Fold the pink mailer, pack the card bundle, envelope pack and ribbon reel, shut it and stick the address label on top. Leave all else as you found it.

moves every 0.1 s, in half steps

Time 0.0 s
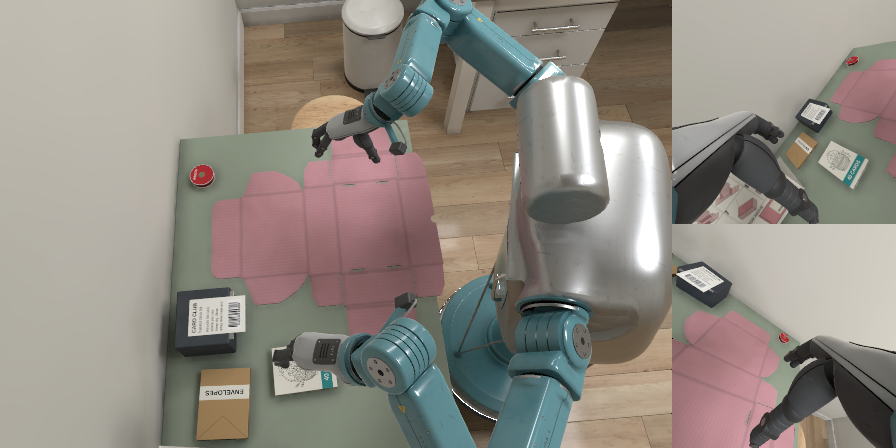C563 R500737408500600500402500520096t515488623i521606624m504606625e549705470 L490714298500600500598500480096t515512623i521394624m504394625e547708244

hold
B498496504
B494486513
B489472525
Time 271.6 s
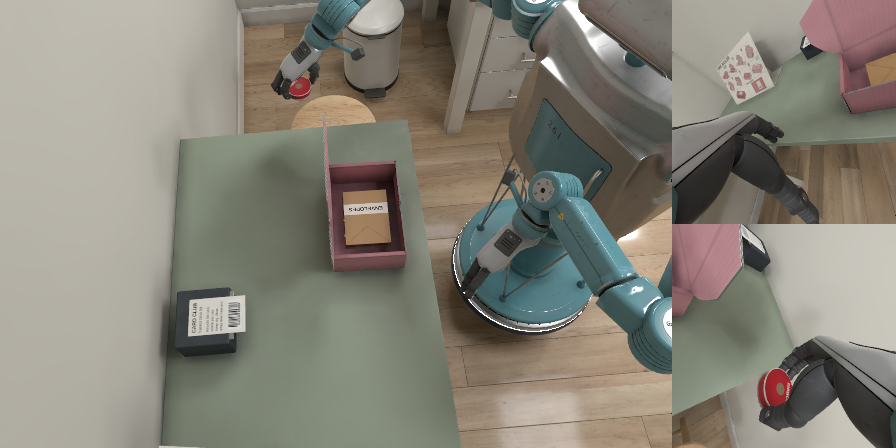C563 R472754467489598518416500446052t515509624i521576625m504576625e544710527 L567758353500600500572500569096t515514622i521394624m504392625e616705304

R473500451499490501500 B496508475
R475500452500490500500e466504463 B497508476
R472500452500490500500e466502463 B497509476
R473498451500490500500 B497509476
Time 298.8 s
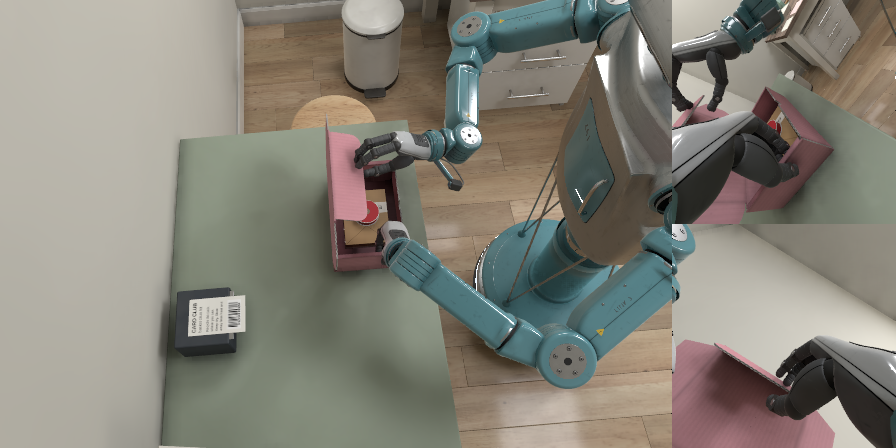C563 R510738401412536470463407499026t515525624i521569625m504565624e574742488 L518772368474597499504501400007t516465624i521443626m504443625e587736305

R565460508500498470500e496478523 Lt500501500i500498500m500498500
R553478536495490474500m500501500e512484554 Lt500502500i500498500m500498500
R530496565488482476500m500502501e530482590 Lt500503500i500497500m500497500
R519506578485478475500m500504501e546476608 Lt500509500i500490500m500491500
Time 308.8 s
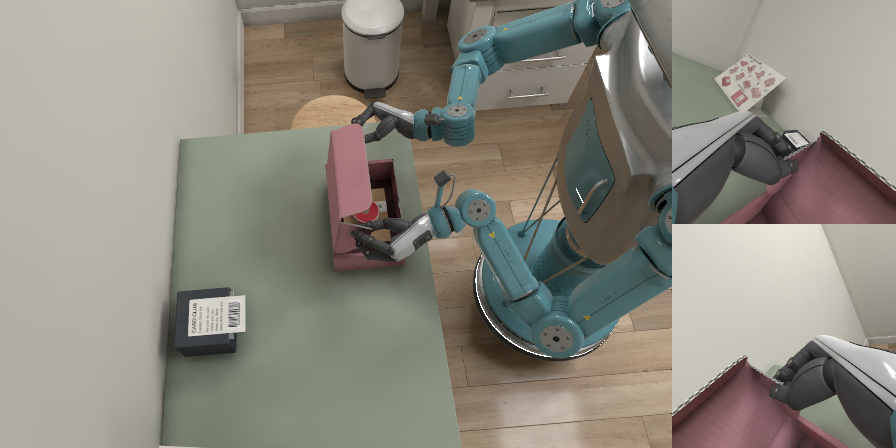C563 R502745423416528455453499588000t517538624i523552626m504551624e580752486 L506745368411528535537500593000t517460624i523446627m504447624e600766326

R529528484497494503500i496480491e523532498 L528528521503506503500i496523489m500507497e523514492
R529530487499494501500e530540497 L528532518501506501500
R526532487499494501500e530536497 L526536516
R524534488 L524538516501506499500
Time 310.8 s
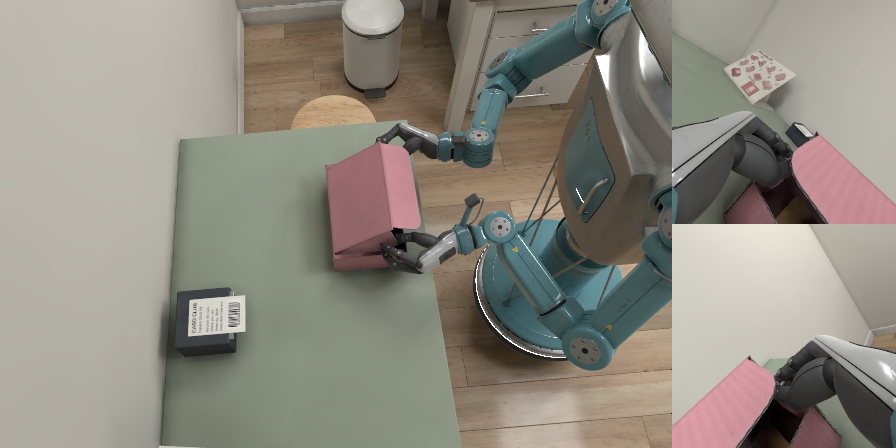C563 R516763424414517452451499587000t515538624i522553626m503553625e601770487 L520762369409516538538500592001t516461624i521445627m505445625e616773321

R497498494t501500500i500499500m500499500 Lt502484494i498520492m500507497
R497498494t500499500i500501500m500501500 Lt502486496i498518493m500506498
R497498494499496499500t500499500i500501500m500502500 Lt502487496i499517493
Rt500499500i500502500m500503500 Lt502488496i499516494m499505498
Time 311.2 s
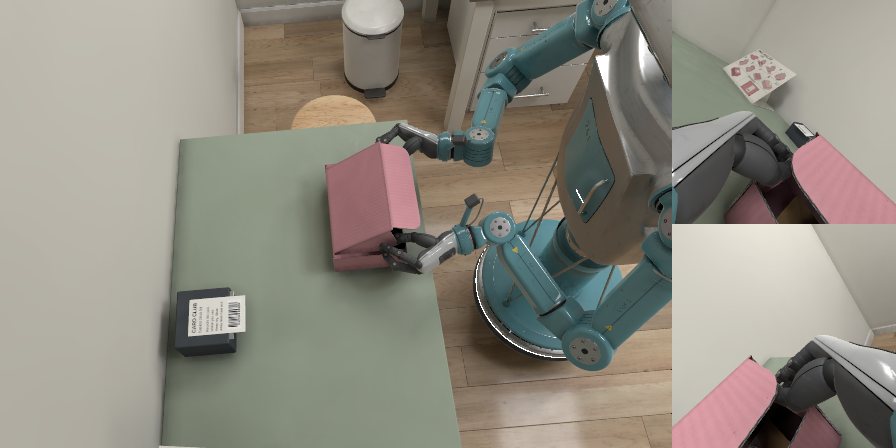C563 R516763423415517451450500587004t514535624i522554627m503554625e600770487 L520762369409516538538500592002t516462624i519446627m505445626e616773321

R501498499t500499500i501506501m500503500 Lt502488496m499504498
R521494513500492500500t501492500i500515500m500509500
R539488530500486500500t501490499i500516497m500509499 Lt501489497i500515495
R542482542501482499500t501493500i499512497m501507500 Lt501489497m501502499
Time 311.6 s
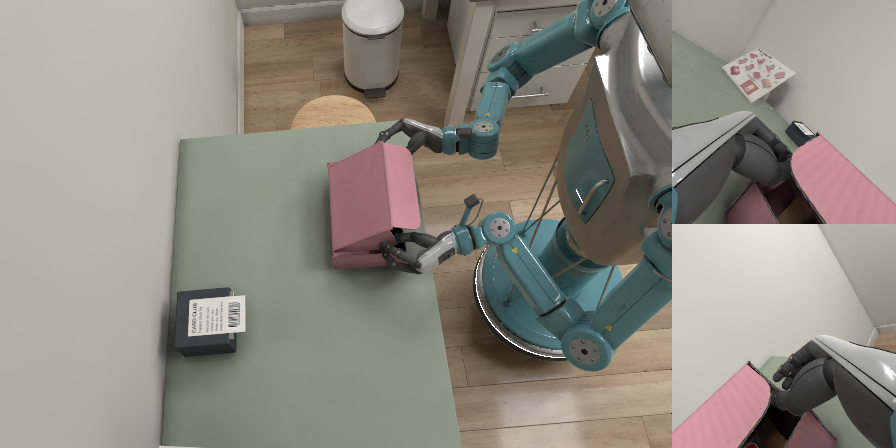C563 R519762425416517448447500585014t515531624i522561628m503559625e603770493 L520763370409517539539500592001t516462624i519446626m504446625e616773321

R537476548503482497500t500498500i500503498e523470586 L499506501499502499500
R527470552504478496500t500502500i500498500e517454594 Lt500488496
R518468554504476493500t500503500i500496501e515442595
R514466556506476492500t500503500e518430595
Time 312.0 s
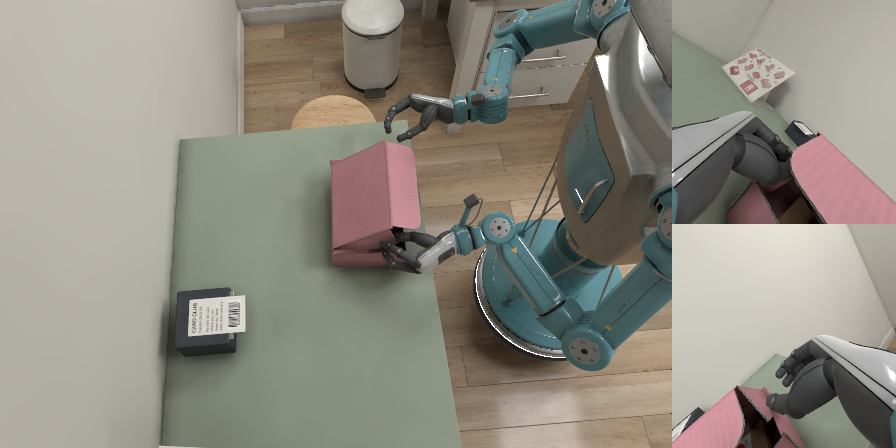C563 R527755437427522435433500574023t515527624i521566625m504564625e608761513 L519763370409517539539500592001t517463625i521448626m505447625e616773321

R511466550507476493500e520424586
R507476531
Lt499489497i499512496
hold
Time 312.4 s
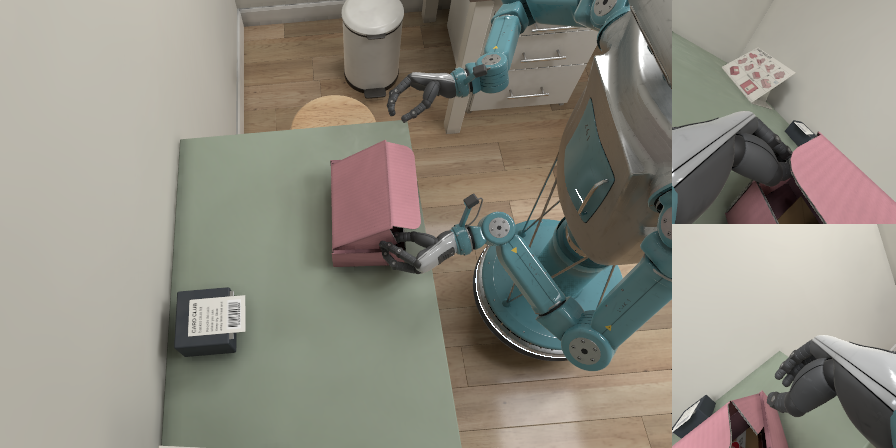C563 R529751444435526428426500567020t515529624i521565626m504564625e610750525 L519763370409517539539500592001t517463624i521448626m505447625e616773321

R499502499500500500500
R500500497503498500500t500497500i500503500m500503500
R500492492514492500500t500491500i500508500m500509500
R502482484527484502500t500491500i500509500m500509500
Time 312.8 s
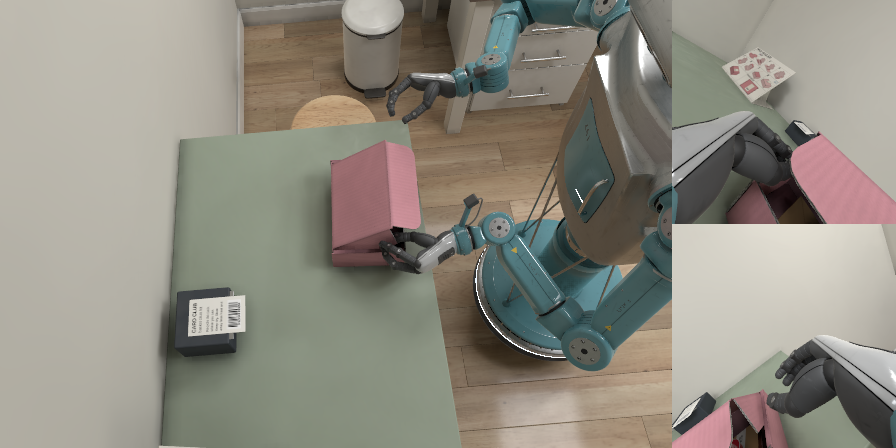C563 R529750443437529428424497565026t515527624i521568626m504567625e609749525 L519763370409517539539500592001t517464625i522448626m505447625e616773321

R505478482532482502500i500506500
R505478482534482504500
R503478480532482502500 Lt498488496m499500500
R503476480532480502500e472462505
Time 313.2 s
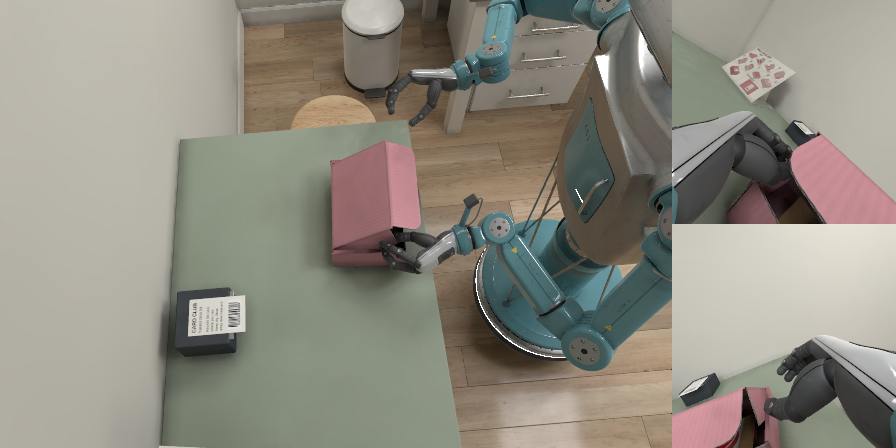C563 R531746439446545429416480551038t515520624i521573626m504574625e604743526 L519763370409517539539500592001t517464625i522448626m504447625e616773321

R503478480532480502500e470460503
R503478480534482504500
R505478479534482504500
R504478477532482502500 Lm501500500
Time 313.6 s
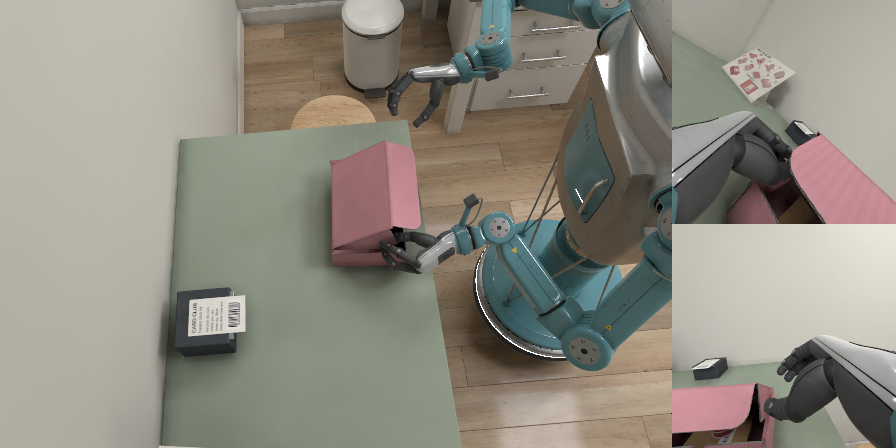C563 R532742435454561435411467532038t515520624i521573626m504574625e598736526 L519763370409517539539500592001t517463624i522447626m504447625e616773321

R504476477532480502500
R502478476532480502500
R502480473532482502500
R500480467534482501500
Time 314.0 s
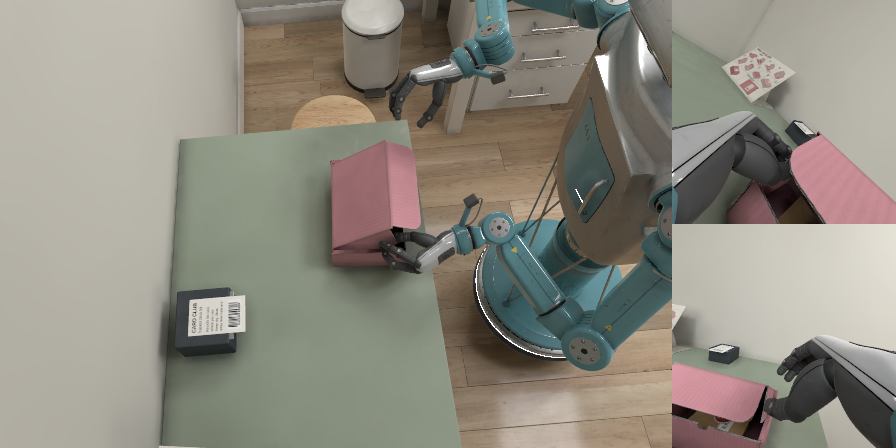C563 R533737430461574446409460510038t515520624i521573626m504574625e590730523 L519763370409517539539500592001t517463624i522447626m505447625e616773321

R494482456535484500500e443460460
R488486440534484498500
R479494419528488495500
R471500401526492492500
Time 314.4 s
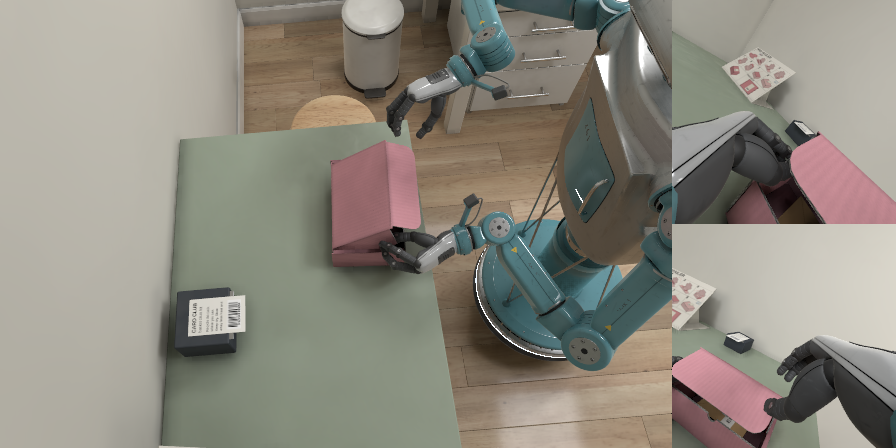C563 R531735417467586462408461490038t515520624i521573626m504574625e577722509 L519763370409517539539500592001t517463624i522447626m505447625e616773321

R465504393523494492500e433470379
R464508394523496492500e449468381
R469524408521496494500e467482394
R477540426516496496500e483498417
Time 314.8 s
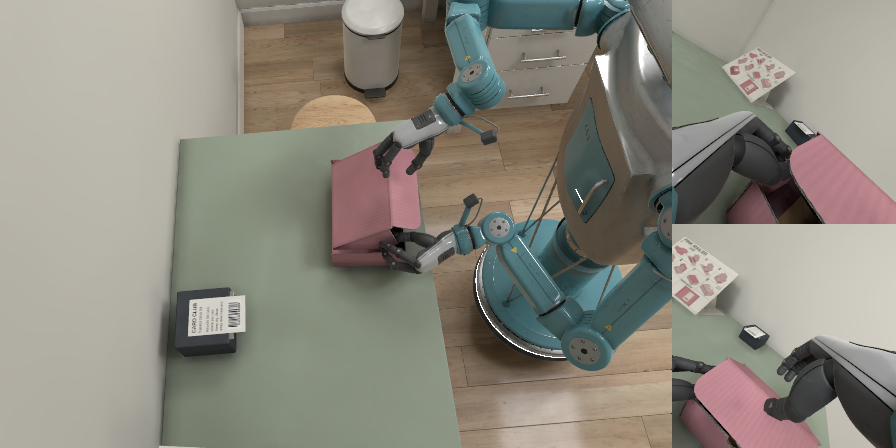C563 R525737398473593475407468481038t515520624i521573626m504574625e565717484 L519763370409517539539500592001t517463624i522447626m505447625e616773321

R486532458507498499500
hold
hold
hold
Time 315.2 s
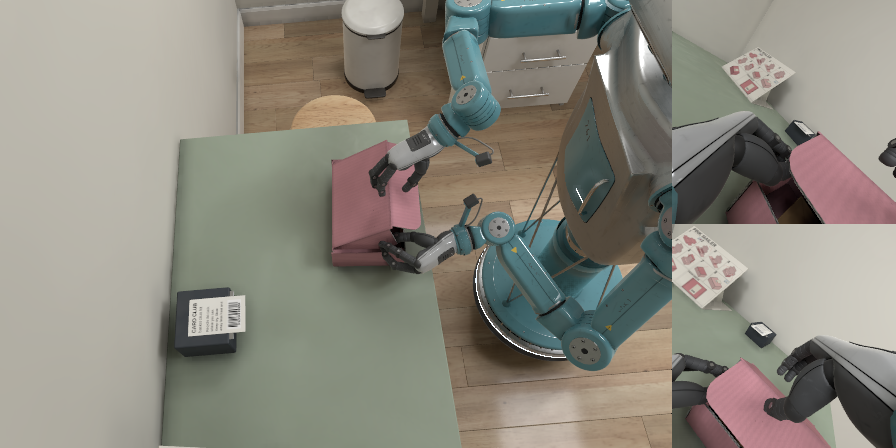C563 R523742391475595480407471478038t515520624i521573626m504574625e565717478 L519763370409517539539500592001t517463624i522447626m505447625e616773321

Lt497489496
hold
hold
R504510504500508500500 L498500504500508500500t499494499i499506498
R507518507500514500500 L498498507500514500500t501500500i500499500
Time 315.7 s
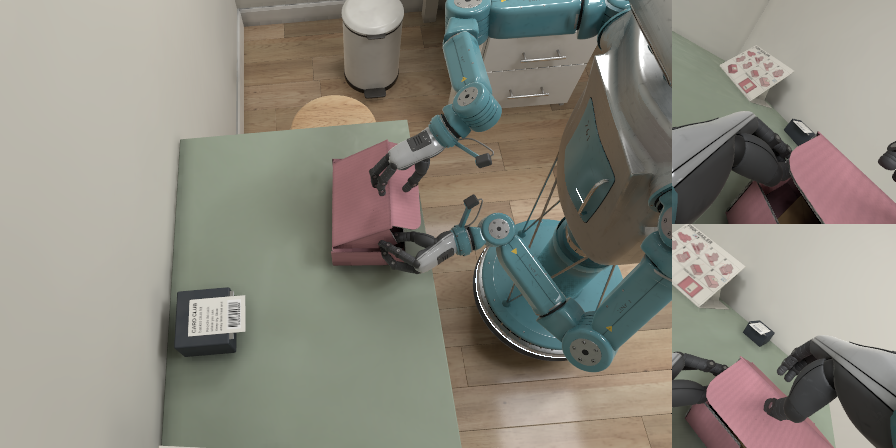C563 R524743391474595481406470481038t515520624i521573626m504574625e565718478 L519763371411517542542500591002t516463625i522447627m505446625e616772320

R506514503 L498498504500512500500t500501500m500499500
Lt500502500i500499500m500498500
Lt500502500i500499500m500497500
L504498499t500503500i500499500m500497500
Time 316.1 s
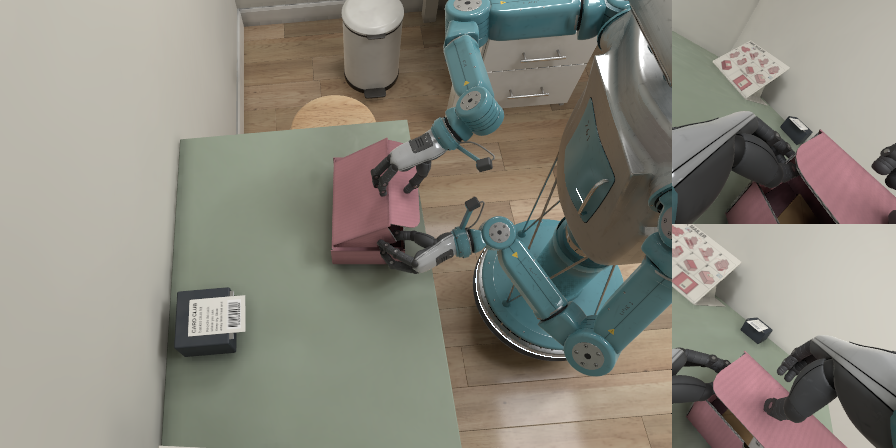C563 R524744392473595481406470484038t515520624i521573626m504574625e565719477 L519763371412517545546500589007t517466625i522443627m505444625e617772318

L522494485500506500500t499508500i500490498m500492500
L539488469499512499500t499506500i500488498m500492500e530478436
L545480458499516499500t499503499i499491498e534462416
L540476452497520497500t499499499i499497500e541454418
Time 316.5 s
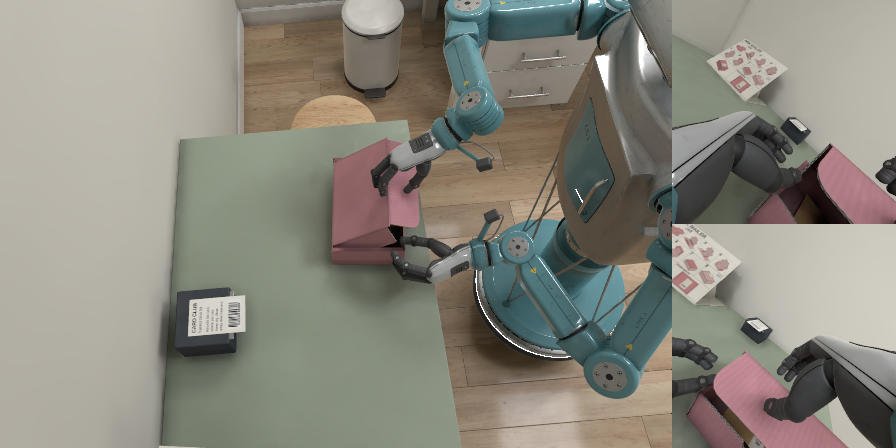C563 R524744392473595481406470484038t515520624i521573626m504574625e565719477 L527760364417518553554500584022t516471624i522434625m504436625e622767307

L529470449496522496500i499501500e542444419
L519466447495524494500i500502500e534426416
R500502500 L515464445496524493500e531416419
L513466449495524494500i500501500e535418432
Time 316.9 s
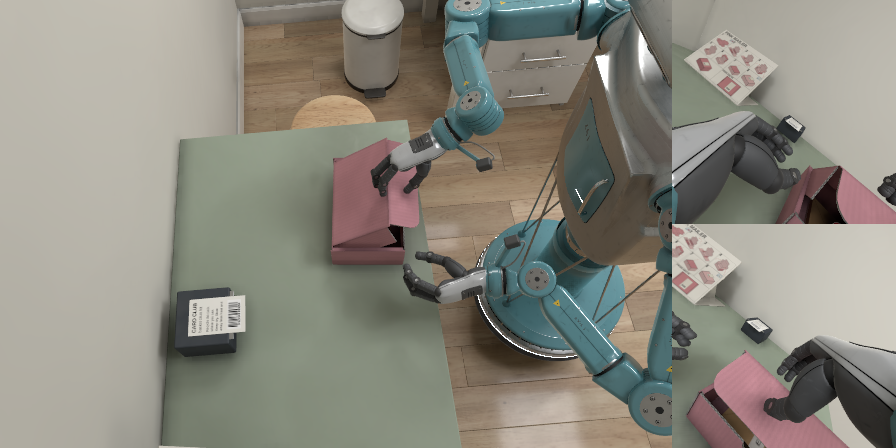C563 R524744392473595481406470484038t515520624i521573626m504574625e565719477 L532753353429524566568500573021t515471624i521435625m504435625e630752289

L504478472487524504500e528452463
L492494494480522516500e515484489
L486504502478520521500e506500500
L484506504478520521500e501502501
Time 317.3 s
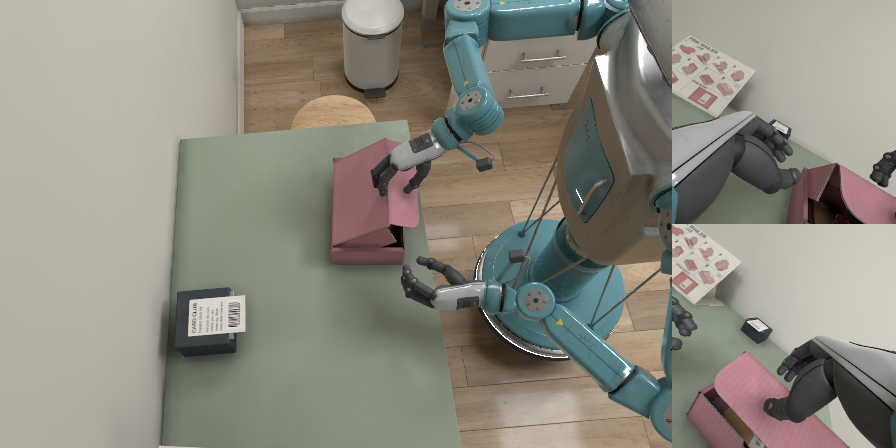C563 R524744392473595481406470484038t515520624i521573626m504574625e565719477 L531751352438527573578517560021t515471624i521436625m504435625e634746284

L486506502478520521500
L486506502478520521500
L486506505478520521500
L486504505478520521500
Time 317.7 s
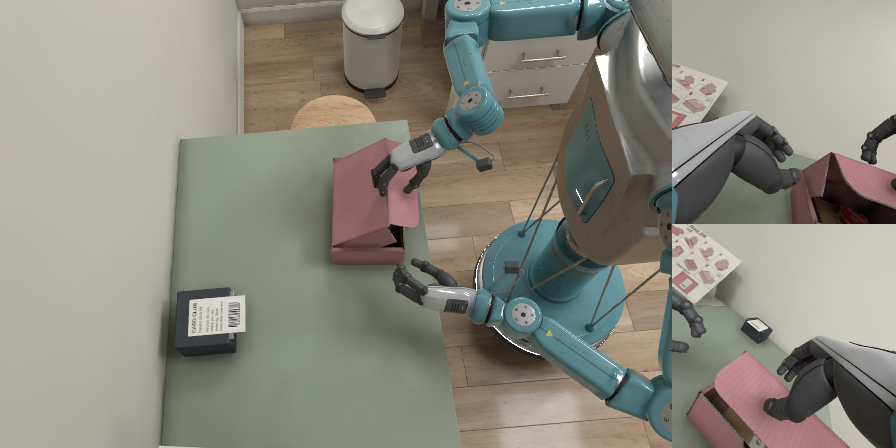C563 R524744392473595481406470484038t515520624i521573626m504574625e565719477 L529753353444531577582536545021t515471624i521436625m505435625e634747285

L486504505478520521500
L486504505478520521500
L486504502478520521500
L486504502480520519500
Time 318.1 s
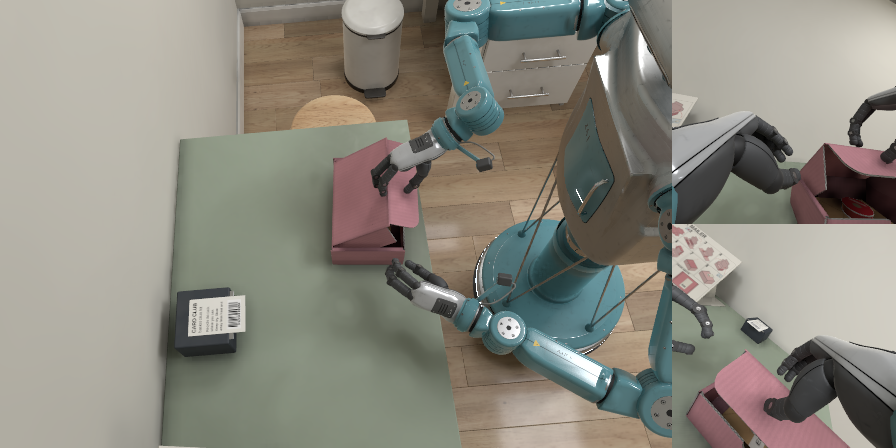C563 R524744392473595481406470484038t515520624i521573626m504574625e565719477 L526754354452537580580556522021t515471624i521436625m505435625e632752288

L486504505480520519500
L487504507478522521500
L489504505478522521500
L487502504478520521500
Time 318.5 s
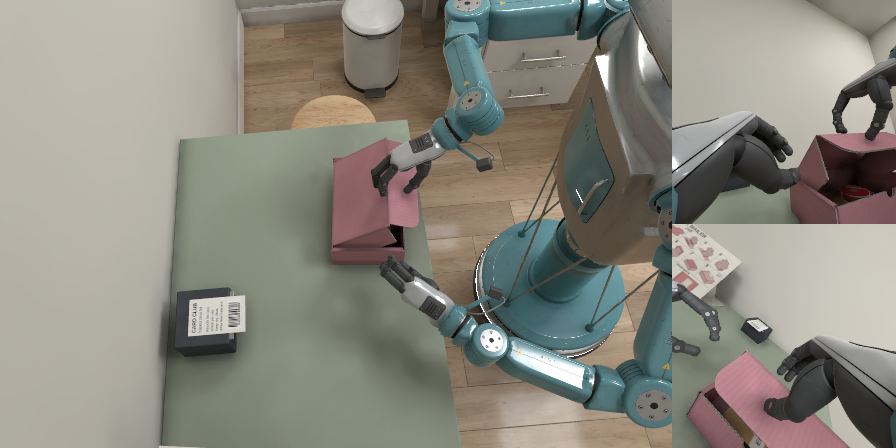C563 R524744392473595481406470484038t515520624i521573626m504574625e565719477 L523755355459543580572570499021t515471624i521436625m504435625e628756293

L486504505478520521500e470514523
L486504505480520519500
L486504505480520519500
L487504507478520521500
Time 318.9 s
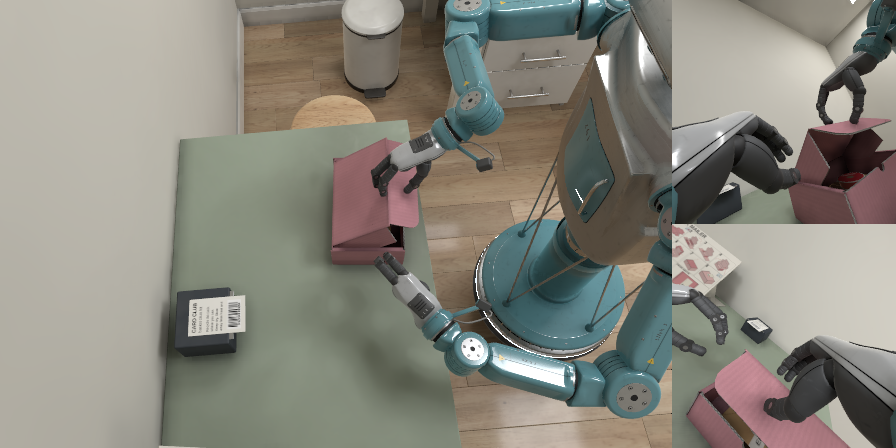C563 R524744392473595481406470484038t515520624i521573626m504574625e565719477 L520756356464550579559578477021t515471624i521436625m505435625e620758297

L487504507478520521500
L486502505478520521500
L486502505478522521500
L487504507477522519500
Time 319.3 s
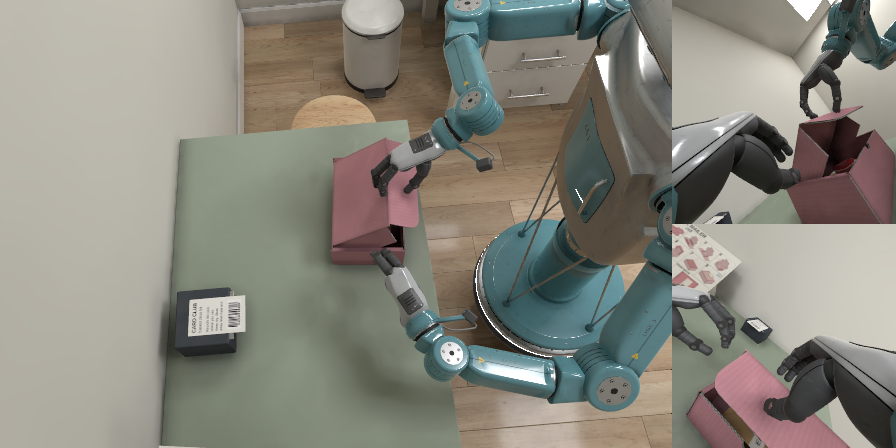C563 R524744392473595481406470484038t515520624i521573626m504574625e565719477 L517757357468558575541580456021t515471624i521436625m504435625e611757300

L487504507477520519500
L487504507478520521500
L487506507478520521500
L488506508480520519500
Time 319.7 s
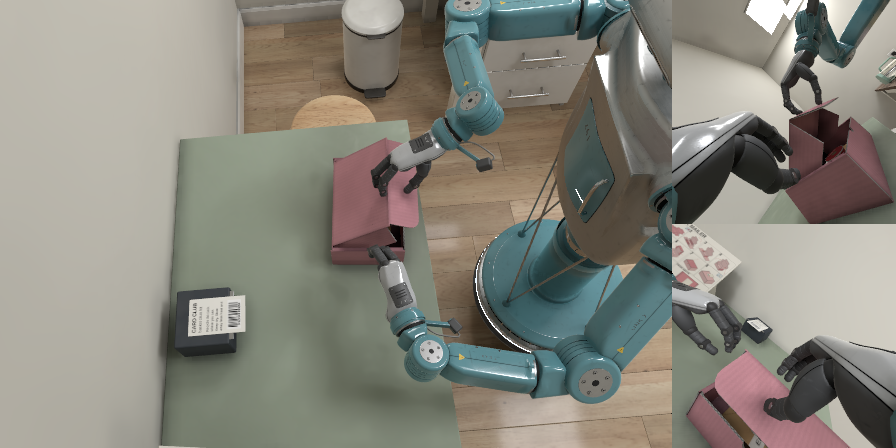C563 R524744392473595481406470484038t515520624i521573626m504574625e565719477 L515758358469564570523577440021t515471624i521436625m504435625e602753303

Rt499499501 L488508511478520521500
L487514512478520521500
L489532524481516515500
L492548532485512511500
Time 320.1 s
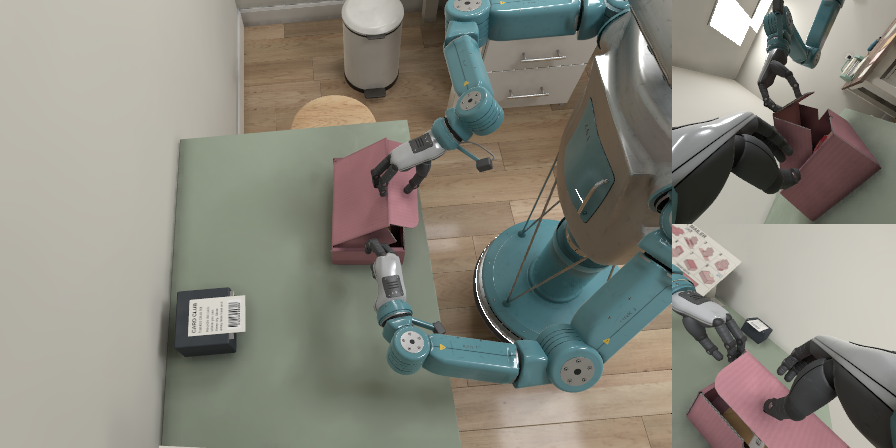C563 R524744392473595481406470484039t515520625i521573626m504574625e565719477 L512764362470571563502567426021t515471624i521436625m505435625e595749307

L496546525493506507500
Rt500500499 L498534510
L500530500500500500500
L501528501
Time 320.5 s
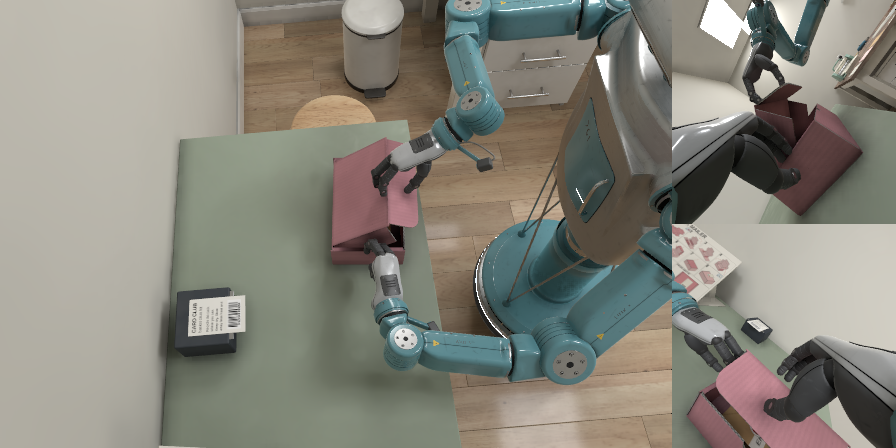C563 R524744392473595481406470484039t515520624i521573626m504574625e565719477 L512770364469571563499566425022t515471624i521432626m504435625e593751311

L501524501
L500522503i500505499
Li500506499
Li500508499
Lm499502500
Li501509499m499503500
Li501510499
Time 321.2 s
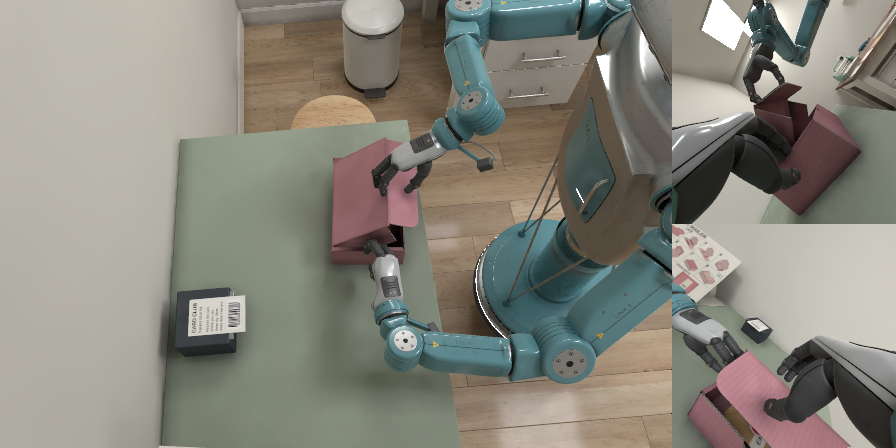C563 R524744392473595481406470484039t515520624i521573626m504574625e565719477 L512770364469570564499567426023t515471624i521431626m504435626e593751311

R496502501 Li501511499
Li500511498
Li500512498
Li500512497m501502499
Li500512497
Rt500501501 Li500513497m501501500
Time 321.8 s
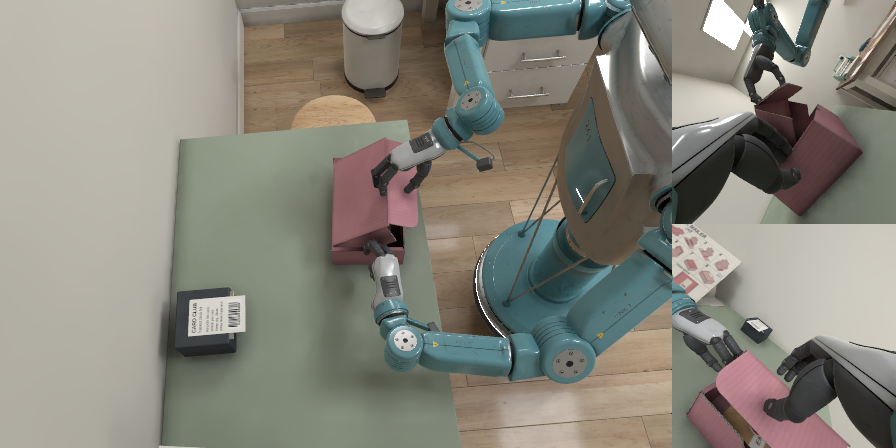C563 R524744392473595481406470484039t515520624i521573626m504574625e565719478 L512770364469570564499567426021t515471624i521433626m504437625e593751311

Lm500499500
Li500513496m500498500
Li500514496
hold
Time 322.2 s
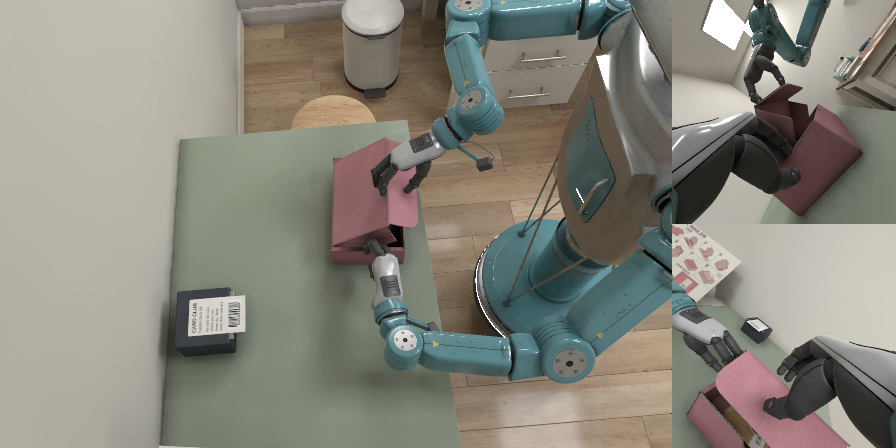C563 R524744392473595481406470484038t515520625i521573626m504574625e565719478 L512770364469570564499567426021t515471624i521433626m504436625e593751311

Li500514496
Rt500500499
R494508500500502500500 Li499514496
R490520501 L501526501i499515496
R487530501500502500500
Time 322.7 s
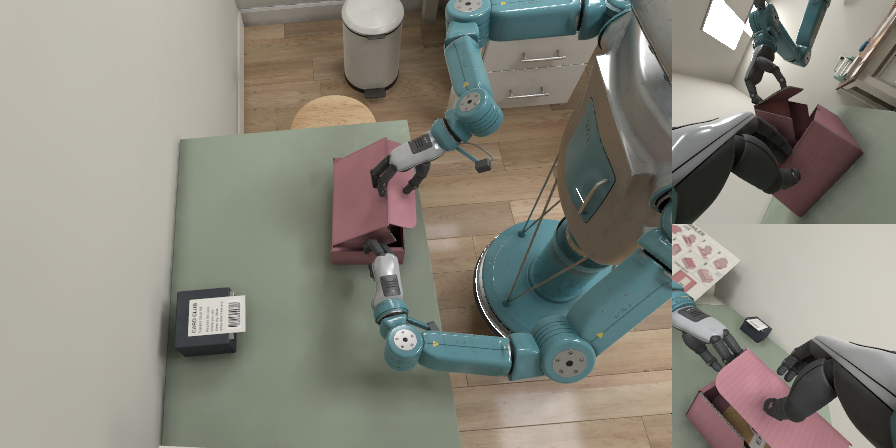C563 R523746392473595481406470484038t515520624i521573626m504574625e565720477 L512770365469570564499567426021t515471624i521434625m504436625e593751311

R484532501 L500526500m500500501
R482532501500502503500t499500500
R479532501500502506500 Li500516496
R482526501 Lm500499501
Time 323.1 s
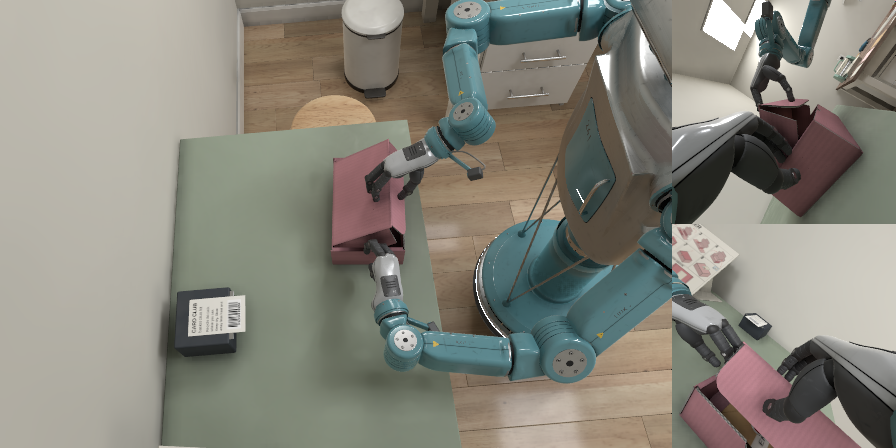C563 R520752392471594482406468486040t516518624i521574626m504574625e566724477 L512770365468570564499567426021t515471624i521434626m504436625e593751311

Li500517495
Rt499502500
Rt499503500
Rt498503500 Lm500498500
Li499517494
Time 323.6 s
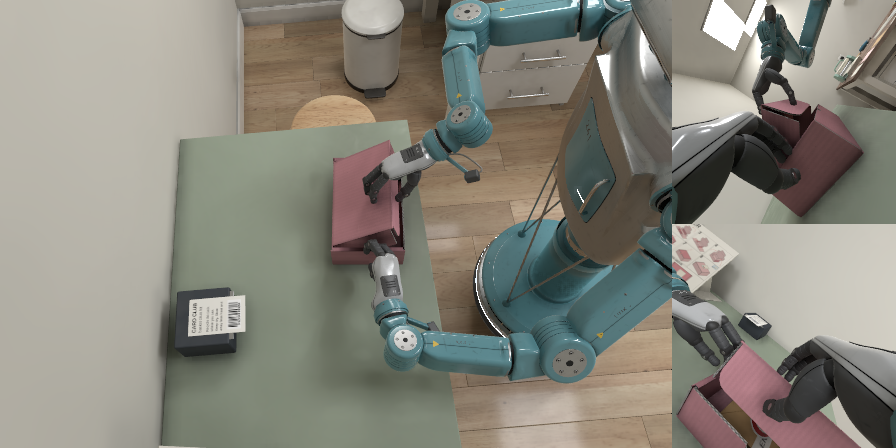C563 R520753392471594481406468486040t516518624i521574626m504574625e566724477 L512770365468570564499567426021t515471624i521434626m504437625e593751311

Rt498503500
Rt498504499i499499499 Li499518495m499498501
Li499518494
hold
Lm500497501
Rt499502500i500501500
R497510500500500506500t500505500i500498500m500498500 Li500519494
